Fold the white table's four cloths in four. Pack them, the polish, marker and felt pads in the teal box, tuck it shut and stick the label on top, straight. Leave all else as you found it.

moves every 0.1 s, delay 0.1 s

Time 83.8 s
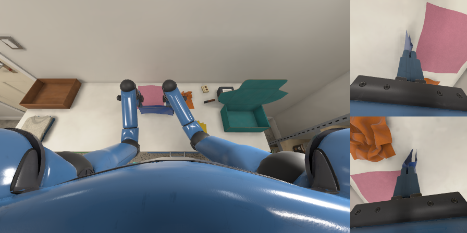C563 R492676360500599511498511401002e530638286 L438676360500599511502489599002e443645279 E500563

hold
hold
hold
hold
hold
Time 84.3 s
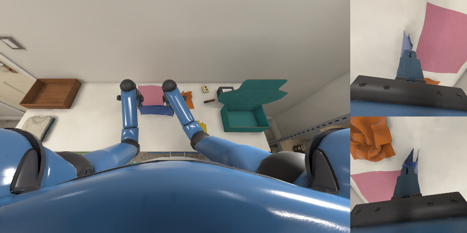C563 R492676360500599511498511401002e530638286 L438676361500599511502489599002e443645279 E500563

R500500500 L500500499
R500504499 L500504499
R500508498501500500500 L500508498501500500500
R500510497502500500500 L500510497502500500500
R500509496 L500510496502500500500
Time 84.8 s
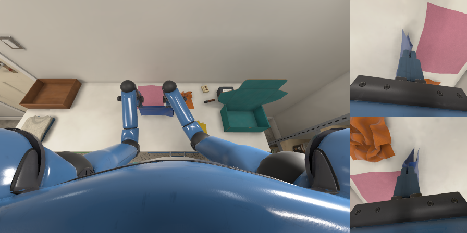C563 R492678359500599511498511401002e530639285 L438678360500599511502489599002e443645278 E500563

R500509495502500500500 L500509495502500500500
R500510494502500500500 L500510494502500500500
R500511493502500500500 L499511493503500500500
R500511492503500500500 L499510492503500500500
R500511490504500500500 L500511489503500500500
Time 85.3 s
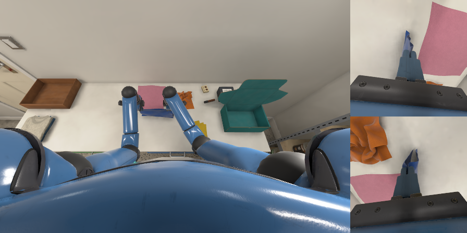C563 R492684357500599515498515401002e532641280 L438684358500599516502484599002e443648272 E500563

R500511487504500500500 L500511487504500500500
R500511485504500500500 L500511486504500500500
R500512484504500500500 L500512484504500500500
R500512484504500500500 L500512484504500500500
R500512484503500500500 L499512484504500500500
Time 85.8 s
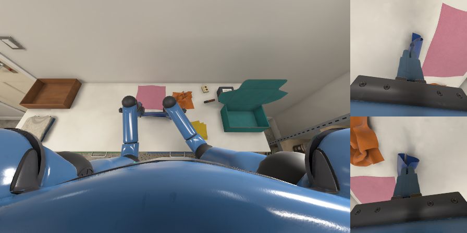C563 R492691349500597523498523403002e536647269 L438691350500597523502477597002e444651257 E500563

R500511484503500500500 L499511484503500500500
R500511484504500500500 L500512484503500500500
R500512484505500500500 L500512484504500501500
R500513484505500500500 L500512484505500501500
R501513484505500500500 L500513484506500500500
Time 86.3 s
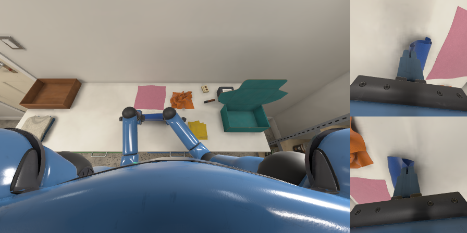C563 R492697341500596529498529404002e541649261 L438697342500596529502471596002e445651246 E500563

R500513484505500500500 L500513484506500500500
R500513484505500500500 L500513484505500500500
R500512484505500500500 L500512484505500500500
R500509486505500500500 L500509486505500500500
R500507487505500500500 L499507487505500500500
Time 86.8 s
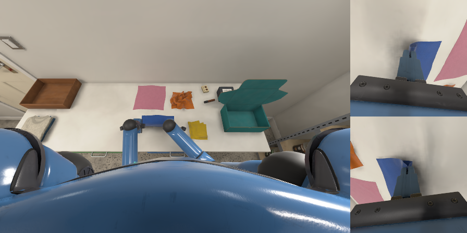C563 R492704332500592538498538408002e547651252 L438704333500592538502462592002e447650231 E500563

R500505487504500500500 L499505487504500500500
R500504488 L500504488
R500504489501500500500 L500503489502500500500
R500503490502500500500 L500503490
R500502490502500500500 L500503490502500500500
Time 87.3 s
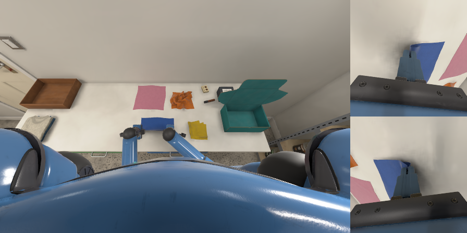C563 R491707325500590544498544410002e551651247 L437707326500590544502456590002e448648221 E500563

R500502490 L500501490
R500501491502500500500 L500501491502500500500
R500500493 L500501493
R500500496 L500501495
hold
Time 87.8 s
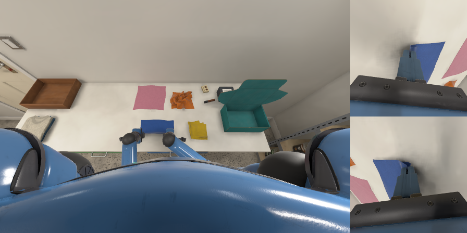C563 R491708320500588547499547412002e554651244 L437708321501588547502453588002e450646215 E500563

hold
hold
hold
hold
R500500499500500500510 L500499500501500500510
R500500499500500500509 L500499500500500500509
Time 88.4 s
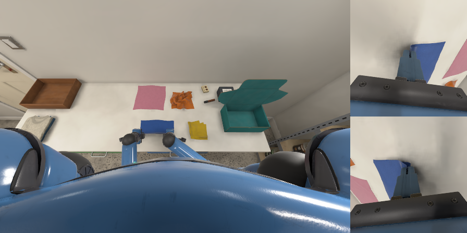C563 R491708320500588547498547412002e554651244 L437708321501588547502453588002e450646215 E500563

hold
hold
hold
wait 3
R500499500500500500511 L500499499500500500511
R500498500 L500498499
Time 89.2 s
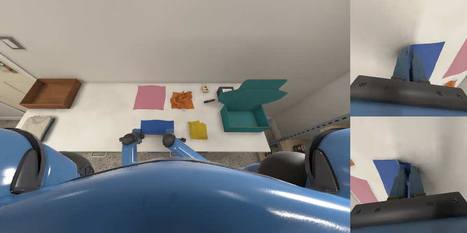C563 R491708320500588547498547412011e554651244 L437708321501588547502453588011e450646215 E500563

R500497498499500500512 L500498498499500500512
R500497494497500500500 L500497495497500500500
R500496491495500500512 L500496491495500500504
R500495489494500500500 L500495488494500500500
R500494489493500500500 L500494488493500500500
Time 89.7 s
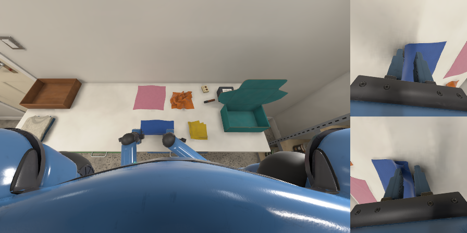C563 R491707317500590543498543410025e555651244 L437707318501590543502457590025e450645215 E500563

R500492490494500500500 L500492491493499500500
R500489493492500500505 L500489494492500500505
R500484496487500500500 L500484496488500500500
R500476498485500500504 L500477498485500500505
R499469499484500500500 L500470499484500500500
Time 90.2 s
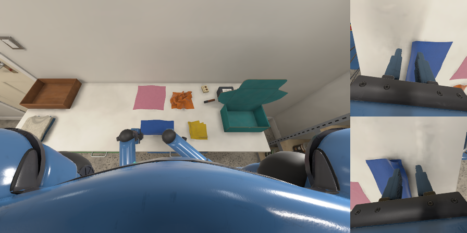C563 R491701313500596528498528404030e552651246 L437701314500596528502472596030e449647219 E500563

R500474500487500500500 L500473499487500500500
R500487500 L500486499
L500497499498500500500
hold
hold
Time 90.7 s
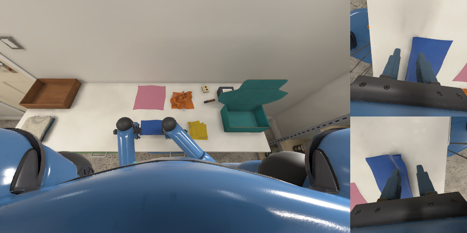C563 R491691312500599510498510401034e547651251 L437691313500599511502489599035e447650229 E500563

hold
hold
R500501501 L500501502
hold
hold
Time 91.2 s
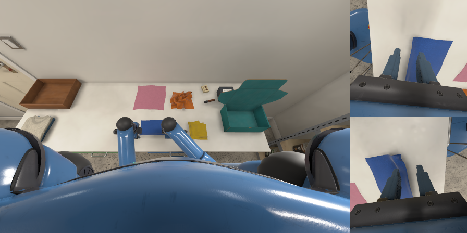C563 R491691312500599511498511401034e547651251 L437691313500599511502489599035e447650229 E500563

hold
R495499510499493501500 L503500498499493499500
R491499520497487501503 L507500496499487497503
R490500523496484502500 L508500496498485496500
R490500522496484502500 L508500496498484496500
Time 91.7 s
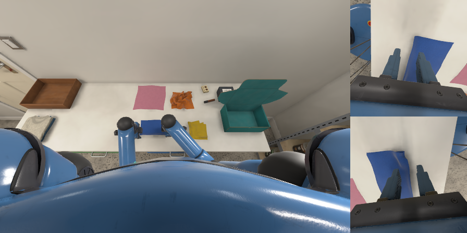C563 R489691317498600508508509401034e544650255 L439691313501600510492490599035e447650229 E500563

R490500520497484502500 L509500497498484497500
R490499519497484502500 L510500497498484497500
R490499517497484502500 L510500498498484496500
R490499516497484502503 L509500499498485496500
R490500514497485502500 L509499500498485497500
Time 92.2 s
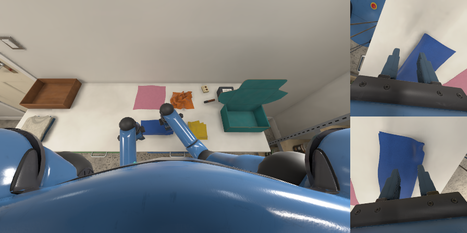C563 R484691328493600500538503408037e536647266 L444692311505600507461496592038e446649229 E500563

R490500513497485502500 L510499500499485497503
R489500512498484502500 L510500500500485497500
R489500511498485502500 L510501501502485497500
R489501510498486502500 L510501503503485498500
R489501509498485502500 L510502505502485498500
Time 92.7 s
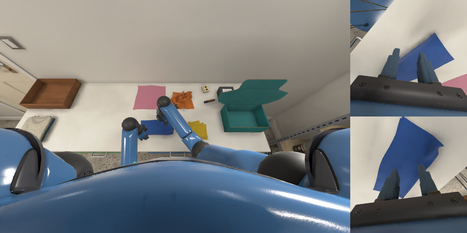C563 R478692335491599492564500423040e530643276 L449692311509599508436499577040e445649228 E500563

R489502509498485502500 L510503506502485498500
R489503509498486502500 L510504507502485498500
R489504508498486502500 L510504507502486498500
R489504506499485502500 L509504508503486498500
R489504503499485501500 L509504508503485498500
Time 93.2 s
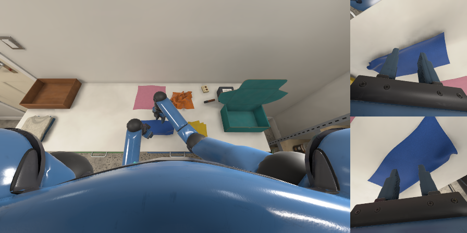C563 R472693340490598485583499444040e524637284 L455693314509599515417499556041e443649227 E500563

R490505501498485501500 L509505507502485498500
R490507500498485501500 L509507508502485499500
R490509499498484501500 L509509510502484499500
R490511499498483501500 L509512511502484499500
R491513499498483501500 L508514511503483499500
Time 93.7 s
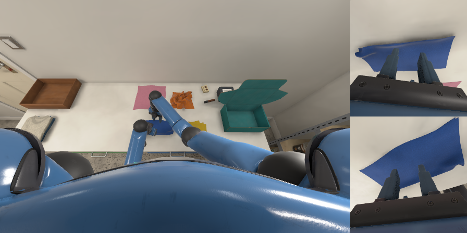C563 R466697341494598479596500471040e518631290 L460697319506598521404499529041e441649229 E500563

R493514499498484501500 L507514508503483499500
R496514499498485501500 L504513505502485500500
R498513499499491500500 L502512503501491500500
R499511500 L501512501
R500510500 L500511500
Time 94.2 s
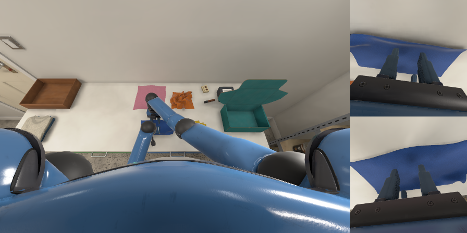C563 R463705340500596474600500498040e511623297 L463705323500597526400499502041e441650231 E500563

R500509500 L500509499
R500507500 L500507499
R500506500 L500506500
R500505500 L500505500
R500503501 L500504499
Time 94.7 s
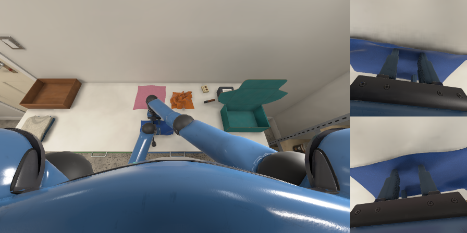C563 R463710340500597474600500498040e509619300 L463710323500597526400500502041e441650231 E500563

R500503500 L500504499
hold
hold
R500503500500500500495 L499504499500500500495
hold
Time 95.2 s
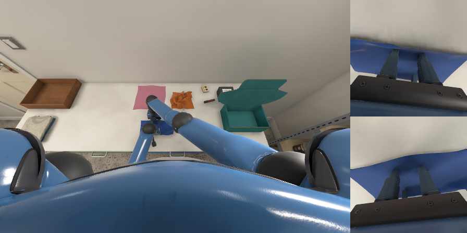C563 R463710341500597474600500498040e508617301 L463710324500596527400500502040e440650232 E500563

hold
hold
R501503500500500500496 L499504499499500501496
hold
R501503500500500500496 L499504499499500500495
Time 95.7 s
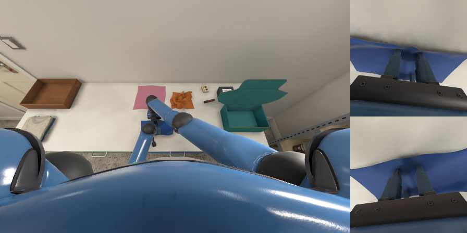C563 R463710341500597474600500498032e508617301 L463710324500596527400500502032e440650232 E500563

hold
R501503500500500500495 L499504499499500501496
hold
hold
R500503500500500500496 L499504499499500500495
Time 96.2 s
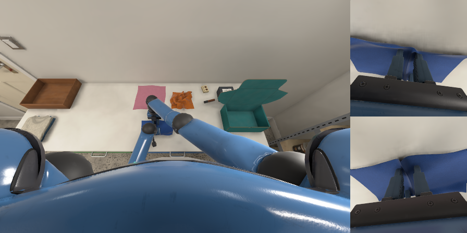C563 R463710341499597475600500498024e508618301 L463710324500596527400500501024e440650232 E500563

hold
hold
hold
R501503500500500500495 L499504499500500500496
hold
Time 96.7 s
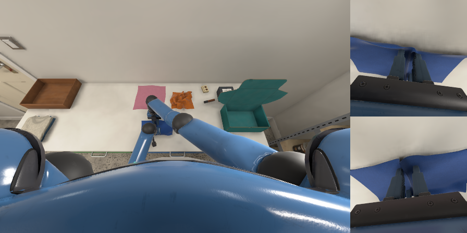C563 R463710341499597475600500498016e508617301 L463710324500596527400500501016e440650232 E500563

L498504499499500501500
hold
R501503500499500500496 L499504499499500500495
hold
R500503499500500500500
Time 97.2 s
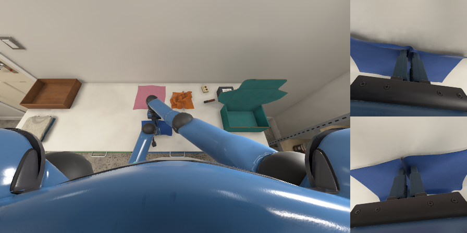C563 R463710341499597474600500498012e507617301 L463710324501596527400500501012e440650232 E500563

hold
R500503500500500500497 L499504499499500501497
R500503500500500500505
hold
hold
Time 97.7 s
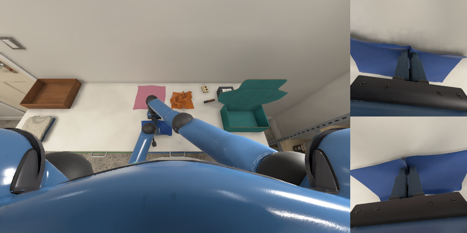C563 R462710341499597474600500498008e508617301 L463710324500596526400500501008e440650232 E500563

hold
R501503499500500500505 L499504499500500500497
hold
L499504499499500500503
hold
R501503499499500500490 L499504499499500500495
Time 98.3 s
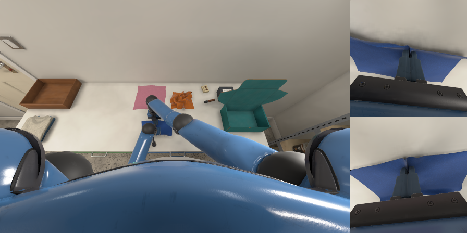C563 R463710341499597475600500498004e508618300 L463710324500596527400500501004e440650232 E500563

hold
hold
hold
hold
hold
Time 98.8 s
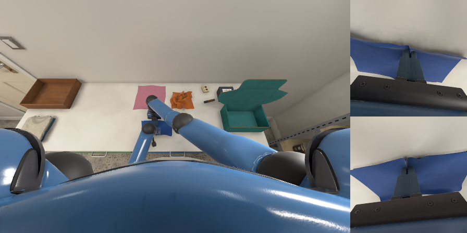C563 R463710341499597474600501498002e508618301 L463710324500596526400500501002e440650232 E500563

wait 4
R502503499500500499510 L500504499500500500510
R502503499500500499507 L500504499500500500507
hold
hold
hold
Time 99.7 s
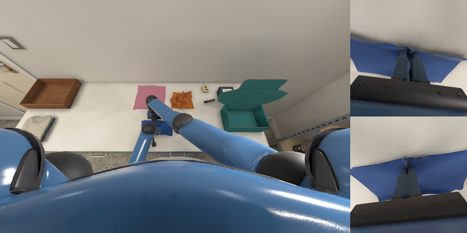C563 R463710341500597475600500499007e508618301 L463710324500596527400500501012e440650231 E500563

R501503500
R501502500499501500509 L500504500499500500508
hold
R501502500500500500500
hold
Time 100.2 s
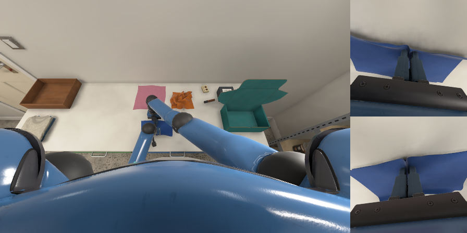C563 R463710341499597474600500498008e508617301 L463710324500596527400500501008e441650232 E500563

hold
hold
R501502499500500500508 L499503499500500500508
hold
hold
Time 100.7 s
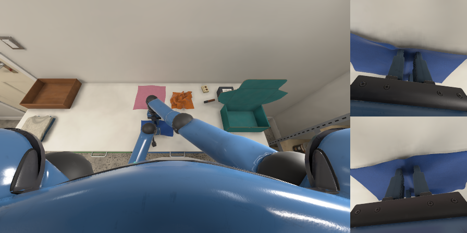C563 R463710341499597475600501498024e508618300 L463710324500596527400500501024e440650231 E500563

hold
R501502500499500499508 L500503499499500501509
hold
R502502500500500500500 L500503500
hold
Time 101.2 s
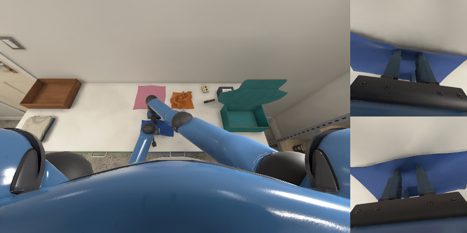C563 R463710341500597474600500498032e507616302 L463710324500596526400499501032e440650232 E500563

R502502499500500500509 L500503500500500500508
R501502499
hold
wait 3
R501501500500500500503 L500502500500501500503
R501501500500500500503
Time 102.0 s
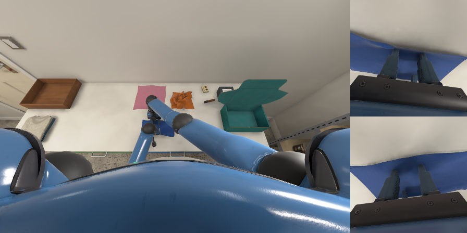C563 R463710341499597474600500499040e508618300 L463710324500596527400500501040e440650232 E500563

R501499501500501500504 L500500499499500500504
R501496502501501500500 L500497499498500500500
R501493504502500500506 L501494499498500500500
R501492504502499500500 L501492499498500500500
R501494504505500500500 L501493499500500500500
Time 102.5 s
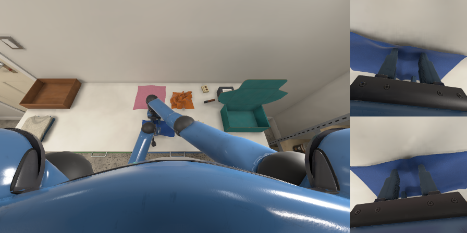C563 R463708341499597476600500498041e510621298 L463709323500597524400500502044e441650231 E500563

R500499504510500500500 L501497500504500500500
R500503503514500500500 L500501500507500500503
R501505503515500500500 L500503499508500500500
R501505503512500500500 L500502499506500500500
L500501500503500500500
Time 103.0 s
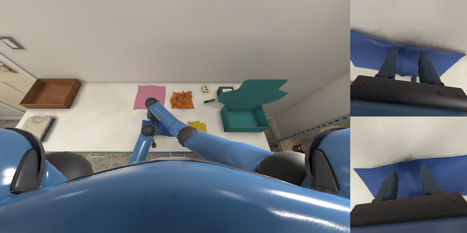C563 R463708344499600495600500498047e515631288 L463708323500595532400500502044e439649228 E500563

hold
hold
hold
hold
hold
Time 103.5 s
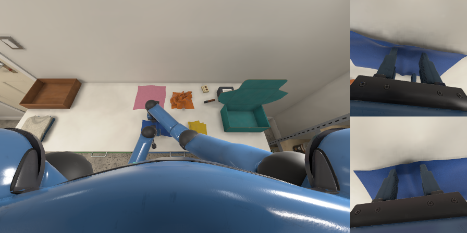C563 R464709344500600500600500498047e516633286 L463708323500594534400500502047e439649226 E500563

hold
hold
R500500499 L500499499
hold
hold
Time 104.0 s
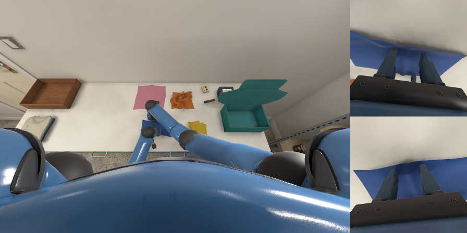C563 R463709344500600500600500498047e516633286 L463708323500594534400500502047e438649226 E500563

hold
R504500499 L504500499
R507500500 L507501500
R507501500 L507501500
R505501500 L505500500
